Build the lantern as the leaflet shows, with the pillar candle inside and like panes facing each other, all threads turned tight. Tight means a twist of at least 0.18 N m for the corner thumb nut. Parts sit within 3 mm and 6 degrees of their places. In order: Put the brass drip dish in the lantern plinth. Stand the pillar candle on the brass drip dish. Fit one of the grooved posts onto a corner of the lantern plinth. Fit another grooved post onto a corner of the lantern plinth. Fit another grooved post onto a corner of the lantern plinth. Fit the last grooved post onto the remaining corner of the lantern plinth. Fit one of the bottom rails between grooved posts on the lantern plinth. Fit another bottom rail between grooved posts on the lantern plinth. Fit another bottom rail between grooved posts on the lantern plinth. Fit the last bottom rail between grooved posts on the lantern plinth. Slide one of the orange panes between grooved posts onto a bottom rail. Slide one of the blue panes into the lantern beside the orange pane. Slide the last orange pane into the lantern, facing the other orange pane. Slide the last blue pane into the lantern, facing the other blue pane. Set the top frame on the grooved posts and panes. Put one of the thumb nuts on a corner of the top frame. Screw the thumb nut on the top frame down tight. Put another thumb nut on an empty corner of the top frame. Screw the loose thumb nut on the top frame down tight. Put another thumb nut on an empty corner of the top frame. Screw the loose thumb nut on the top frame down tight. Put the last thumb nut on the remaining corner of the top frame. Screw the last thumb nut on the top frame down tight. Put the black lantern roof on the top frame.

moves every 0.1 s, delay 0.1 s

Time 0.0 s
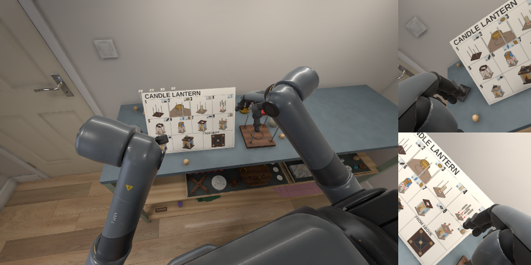C549 R546603356500600501465499594096t517487622i529606624m506607625r482607621e597606272 L457603317500600500534500406096t517513622i529394623m506393625r482393621e443621240

hold
B505500501
B518500504
B533500508
B542500511
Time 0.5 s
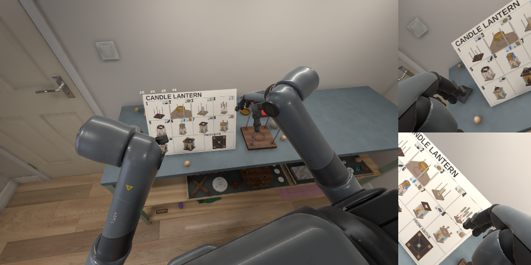C549 R546602357500600502465498594096t517487622i529606624m506607625r482607621e597606273 L457602318499600501534501406096t517513622i529394623m506393625r482393621e443622241

B541501511
B532500509
B515500503
hold
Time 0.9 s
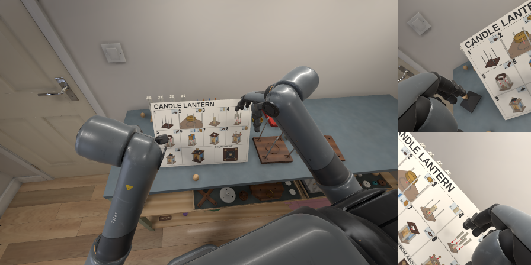C550 R547604355500600500465500594096t517487622i529606623m506607625r482607621e599606269 L458604316500600499534499406096t517513622i529394623m506393625r482393621e444621237

hold
hold
hold
hold
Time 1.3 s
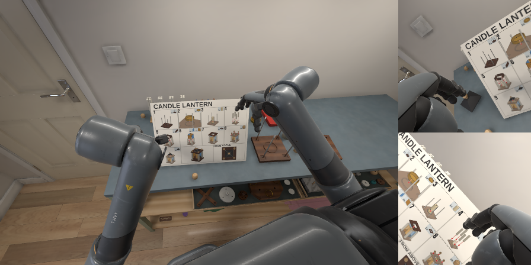C549 R546603356500600501465499594096t517487622i529606623m506607625r482607621e596606273 L457602317500600501534501406096t517513622i529394623m506393625r482393621e442622242

hold
hold
hold
R502490506t500504501i500496501m500495500r500495500
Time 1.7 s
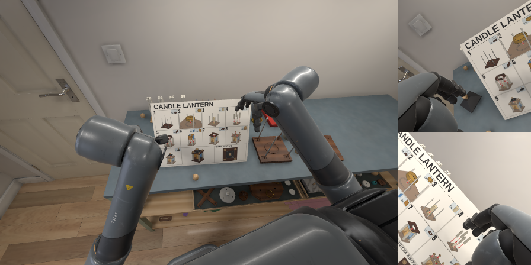C549 R546603356500600501465499594096t517487622i529606623m506607625r482607621e597606272 L457603317500600500534500406096t517513622i529394623m506393625r482393621e443621240

R503483520500501500500t500510502i499490501m500489500r501490500
R506478537500502500500t500511501i499492501m500488500r501488500
R511477548500503500500i499495500m500495500r500495500
R516479554500503500500t500505500i500496500m500495500r500495500
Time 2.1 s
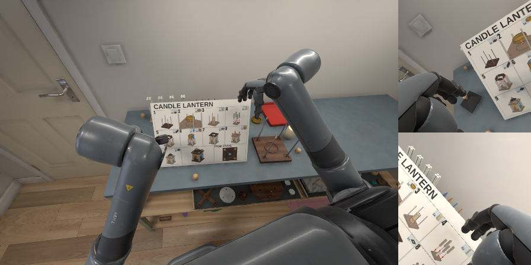C549 R549595367500600501467499595083t517497624i528597625m506596625r483596621e596603281 L457603317500600500534500406096t517513622i529394623m506393625r482393621e443621240

R521485556501503500500t500505501i500496500m500498500
R525496556501503500500t500515501i499490501m500494500
R529508554501503500500t500503500i500499500m500499500
R532523548501504500500t500497499
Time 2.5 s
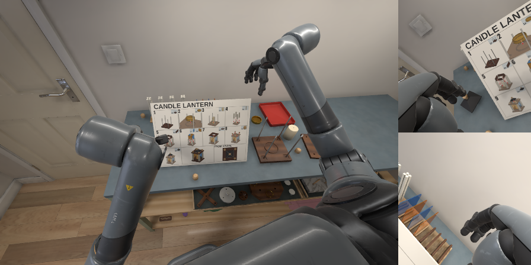C549 R560592394500600499472500596065t517508624i527589625m506592625r483593621e593591300 L457603317500600500534501406096t517513622i529394623m506393625r482393621e443621240

R533535540501504500500
R532545531501503500500
R531551524502503499500
R528555519502503499500
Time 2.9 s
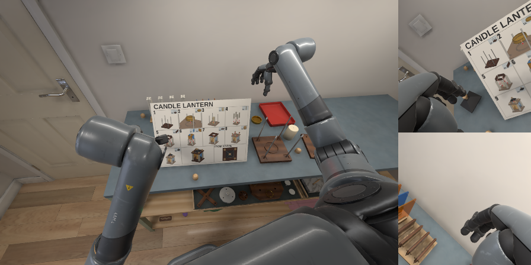C549 R572607408499600499476501597075t517501623i528593625m506593625r483593621e591591303 L457603317500600500534500406096t517513622i529394623m506393625r482393621e443621240

R525558516
R523560514501502499500
R520560512501503499500
R516555509
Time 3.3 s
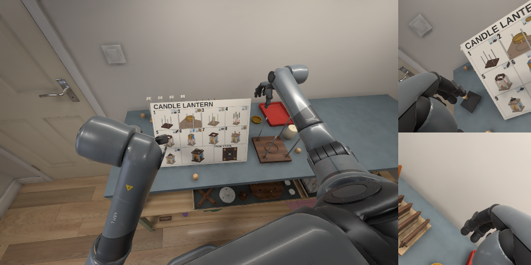C549 R584635416500600500480500598075t517501623i528593625m506593625r483593621e586594304 L457603317500600500534500406096t517513622i529394623m506393625r482393621e443621240

R511547506501501500500
R506535504501501500500
R503524501
R501512500
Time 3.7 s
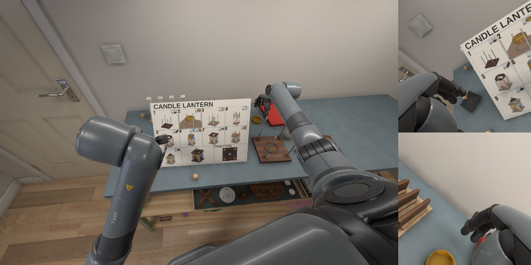C549 R587650418499600500482500598075t517501623i528593625m506593625r483593621e582594306 L457603317500600500534500406096t517513622i529394623m506393625r482393621e443621240

R500504500500501499500
hold
R500500499
hold
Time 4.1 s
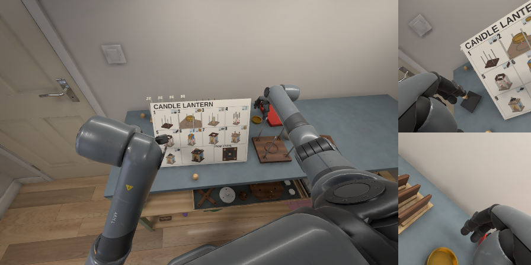C549 R588652418500600500483500598075t517501623i528593625m506593625r483593621e581594307 L457603317500600500534500406096t517513622i529394623m506393625r482393621e443621240

R500500500
Re509494499
Re517488499
Re518485499
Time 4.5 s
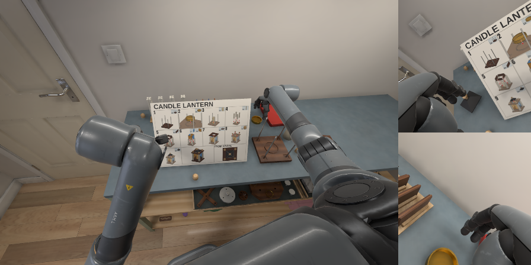C549 R587652418500600500482500598075t517501623i528593625m506593625r483593621e585592307 L457603317500600500534500406096t517513622i529394623m506393625r482393621e443621240

R501500499e517483500
Re515482501
R500499500e513481502
Re510481503
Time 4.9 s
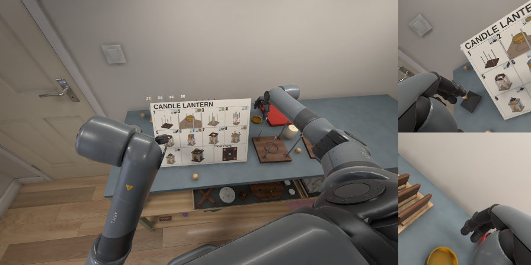C549 R587652418500600500482500598075t517501623i528593625m506593625r483593621e591584307 L457603317500600500534500406096t517513622i529394623m506393625r482393621e443621240

Re508481504
Re507480505
R501499500e505480506
R501499500e503480506
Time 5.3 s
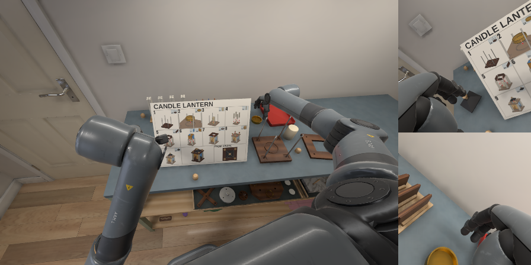C549 R587652418500600500482500598075t517501623i528593625m506593625r483593621e594577309 L457603317500600500534500406096t517513622i529394623m506393625r482393621e443621240

Re501481506
Re499482507
Re498483506
Re497484506
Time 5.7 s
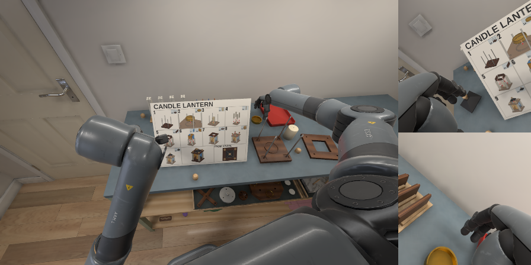C549 R588652418500600500482500598075t517501623i528593625m506593625r483593621e594567312 L457603317500600500534500406096t517513622i529394623m506393625r482393621e443621240

Re495483507
R500499500e494483507
Re493485507
Re492487507
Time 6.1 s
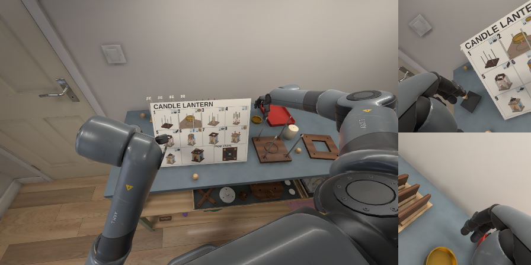C549 R588652418500600500482500598075t517501623i528593625m506593625r483593621e592562315 L457603317500600500534500406096t517513622i529394623m506393625r482393621e443621240

R500500500e490488508
Re490490508
hold
R500499500
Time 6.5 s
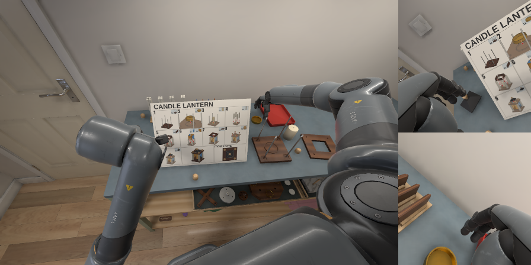C549 R588652418500600500482500598075t517501623i528593625m506593625r483593621e589557318 L457603317500600500534500406096t517513622i529394623m506393625r482393621e443621240

R500500499500500500500
hold
R500500500
R499503501
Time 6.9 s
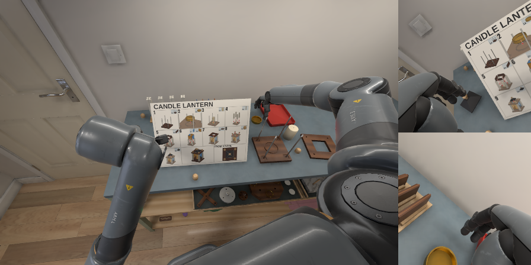C549 R588652418500600500482500598075t517501623i528593625m506593625r483593621e588557319 L457603317500600500534500406096t517513622i529394623m506393625r482393621e443621240

R496513501
R494521501
R495525502
R497524501
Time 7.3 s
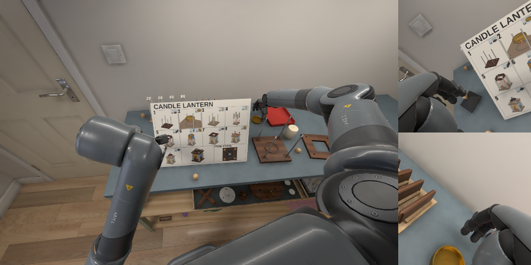C549 R586658419500600500482500598075t517501623i528593625m506593625r483593621e586562320 L457603317500600500534500406096t517513622i529394623m506393625r482393621e443621240

R499521500
R500515500
hold
R500501500
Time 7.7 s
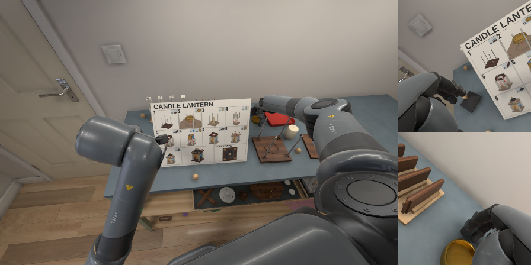C549 R585667418500600500482500598075t517501623i528593625m506593625r483593621e580572320 L457603317500600500534500406096t517513622i529394623m506393625r482393621e443621240

hold
hold
Rt500506500i500496500m500496500r500496500
Rt500512500i499490500m500490500r501490500
Rt500512500i499488500m500488500r501488500
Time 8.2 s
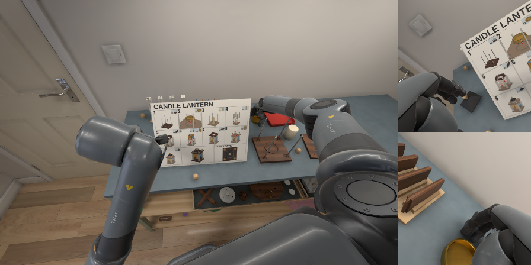C549 R585667419500600500482500598067t517506623i527589625m506589625r484589621e580572320 L457603317500600500534500406096t517513622i529394623m506393625r482393621e443621240

Rt500505500i500495500m500495500r500495500
Rt500499500i500496500m500496500r500496500
Rt500503500i500499500m500499500r500496500
Rt500509500i500496500m500498500
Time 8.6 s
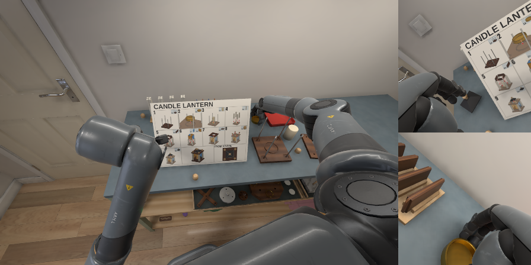C549 R585667419500600500482500598056t517510623i527582625m506583625r484581621e580572320 L457603317500600500534500406096t517513622i529394623m506393625r482393621e443621240

Rt501514499i500495499m500497499
hold
Rt501513499i499492499m500494499r500498500
Rm500493499r500497500
Ri499491500
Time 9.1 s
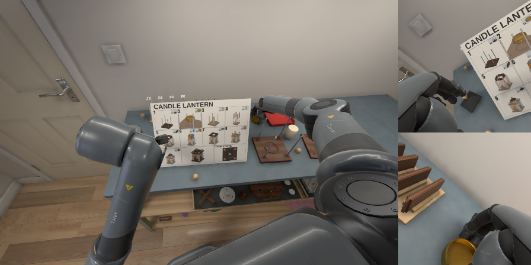C549 R585667419500600500482500598053t517513624i527582624m506583624r485578621e580572320 L457603317500600500534500406096t517513622i529394623m506393625r482393621e443621240

hold
R500499500 L500499500
R500494500e499494501 L500494500e500495500
R500487500e499486501 L500487499e500487500
R500479500t501512499i500493499m500495499e501479500 L500481499e500481500
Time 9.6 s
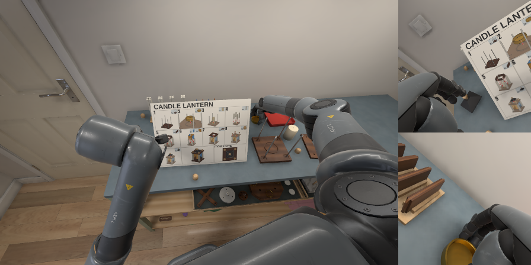C549 R585667418500600500482500598053t517512624i527581625m506583624r485576621e580572320 L457602317500600500534500406096t517513622i529394623m506393625r482393621e443621240

R500474499t501511499i500494499e504474500 L499476499e501478503
R500473499e504472500 L499474499e501478505
R500477499e502477500 L500477500e500479503
R500480500e500480500 L500481500e500480500
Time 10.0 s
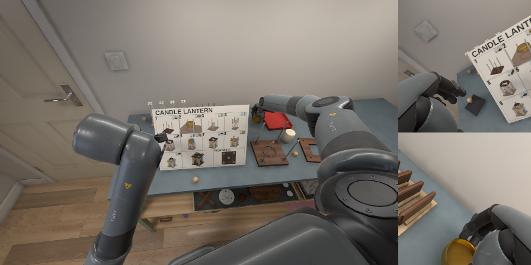C549 R585664419500600500482500598053t517512624i527581624m506583624r485576621e582568320 L457601317500600500534501406096t517513622i529394623m506393625r482393621e443620242

R500481500e500481500 L500482500e500481499
R500481500e500482500 L500481499e500481499
R500480499e500481500 L500480499e500480500
R500479499e500480500 L500480499e500480500
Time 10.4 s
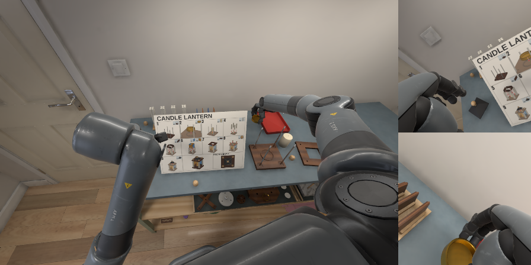C549 R586665419500600500482500598053t517512624i527581624m506583624r485576621e582569320 L457601317500600500534500406096t517513622i529394623m506393625r482393621e443620242

R500479500e500480500 L500481500e500480499
R500482500e498483500 L500483500e499481497
R499488500e495489500 L499488500e499483494
Re496496500 Le499491495
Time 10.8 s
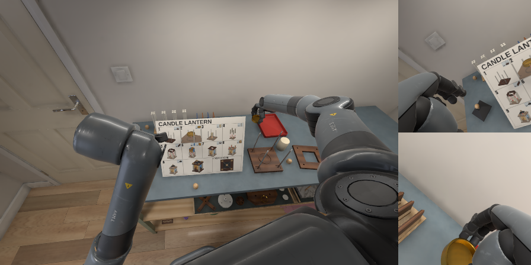C549 R586665419500600500482500598053t517512624i527581624m506583624r485576621e580570320 L457602317500600500534500406096t517513622i529394623m506393625r482393621e443620241

R500499499 L500499500
hold
hold
L500499499
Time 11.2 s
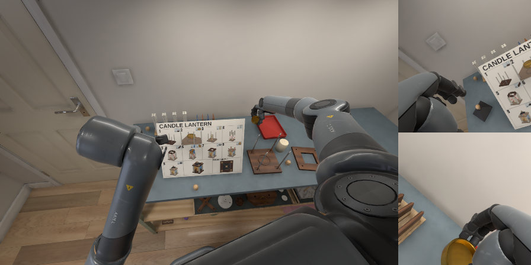C549 R586667418500600500482500598053t517512624i527581624m506583624r485576621e580572320 L457603317500600500534500406096t517513622i529394623m506393625r482393621e443621240

hold
Re503503498
Re506506495
R500500499e507508495
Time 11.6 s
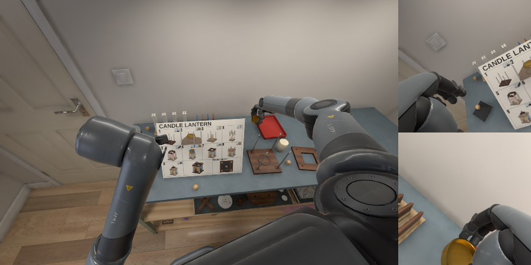C549 R585666419500600500482500598053t517512624i527581624m506583624r485576621e582573319 L457603317500600500534500406096t517513622i529394623m506393625r482393621e443621240

Re506509494
R500500500e504511493
R499500500500499500500e503512493
Re502512494
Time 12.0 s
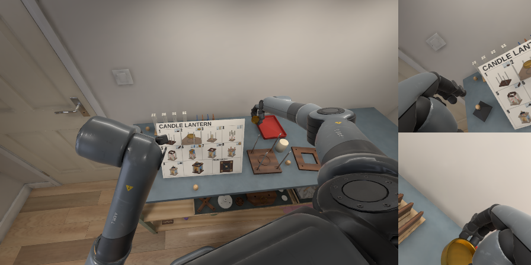C549 R585667419500600500482500598053t517512624i527581624m506583624r485576621e583578316 L457603317500600500534500406096t517513622i529394623m506393625r482393621e443622240

Re501512494
Re499512494
Re498513494
Re497512495
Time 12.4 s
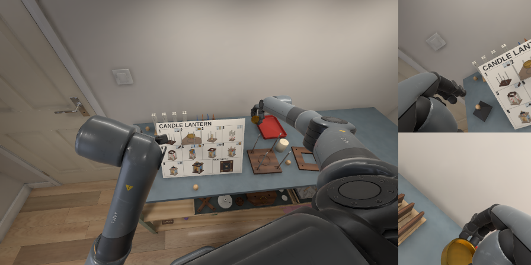C549 R585666419500600500481500598053t517512624i527581624m506583624r485576621e583582314 L457603317500600500534500406096t517513622i529394623m506393625r482393621e443621240

hold
hold
hold
R501488495500501500500
